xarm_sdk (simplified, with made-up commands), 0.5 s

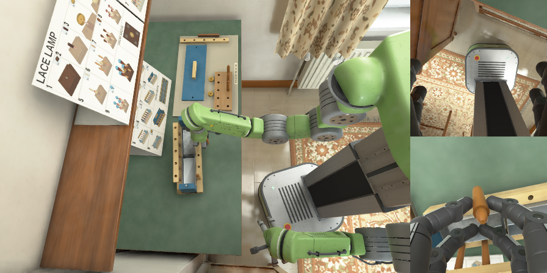R 508 -346 135, -1 0 -100, 41 91 -1, 13, tips 18 -13 147, 18 16 147, -18 7 147, -18 -8 146. L 373 119 178, 0 0 -100, 0 -100 0, 126, tips 18 74 147, 18 -74 147, -18 -74 147, -18 74 147. Base. Camera 513 39 1213, -2 -34 -94, -96 27 -8
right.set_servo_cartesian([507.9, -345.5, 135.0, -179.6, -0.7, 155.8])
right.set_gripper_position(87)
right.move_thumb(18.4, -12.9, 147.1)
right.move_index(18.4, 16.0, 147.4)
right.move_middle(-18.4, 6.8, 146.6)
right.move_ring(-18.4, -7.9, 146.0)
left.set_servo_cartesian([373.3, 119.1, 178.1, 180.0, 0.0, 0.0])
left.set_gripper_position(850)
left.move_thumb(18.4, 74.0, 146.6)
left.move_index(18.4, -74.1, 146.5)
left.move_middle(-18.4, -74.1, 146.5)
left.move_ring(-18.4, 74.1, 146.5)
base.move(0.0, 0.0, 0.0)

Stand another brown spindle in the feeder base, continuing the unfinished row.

right.set_servo_cartesian([571.1, -270.2, 115.6, -179.8, -0.4, 136.9])
right.set_gripper_position(0)
right.move_thumb(18.4, -10.1, 146.5)
right.move_index(18.4, 12.3, 146.3)
right.move_middle(-18.4, 6.8, 145.8)
right.move_ring(-18.4, -7.1, 145.6)
left.set_servo_cartesian([373.5, 119.6, 177.9, 179.9, 0.0, 0.0])
base.move(0.0, 0.1, 0.0)
